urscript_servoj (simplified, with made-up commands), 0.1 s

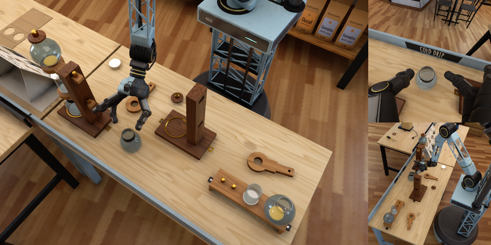R joints 15 41 -2 132 142 45 -85, 708 -65 147, 74 23 -64, 32 -95 3, 73, tips 0 -50 176, 30 124 157, 0 47 178, -30 124 157. Torso joints 525. Camera 1036 487 1116, -40 -33 -86, -61 80 -2
servoj([0.2567, 0.7132, -0.0293, 2.2964, 2.4750, 0.7850, -1.4870])
rq_move(132)
set_thumb([0.000, -0.050, 0.176])
set_index([0.030, 0.124, 0.157])
set_middle([0.000, 0.047, 0.178])
set_ring([-0.030, 0.124, 0.157])
set_torso([0.525])

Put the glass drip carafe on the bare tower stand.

servoj([0.2503, 0.7229, -0.0302, 2.2908, 2.4842, 0.7868, -1.4908])
rq_move(134)
set_thumb([0.000, -0.049, 0.176])
set_middle([0.000, 0.046, 0.178])
